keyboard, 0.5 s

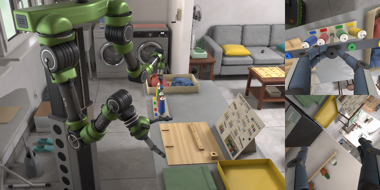R 86 640 910, 84 50 23, 18 -65 74, 126, tips 0 -75 146, 12 74 147, -12 74 147. L 143 863 2019, 0 100 0, 27 0 96, 24, tips 0 21 145, 12 -20 146, -12 -20 146. Base. Camera 1932, 0 45 89, 100 0 0

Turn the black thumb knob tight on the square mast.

L> a1 f1 s1 q54 z6 thumb 0 5 0 index 0 -4 0 middle 0 -5 0
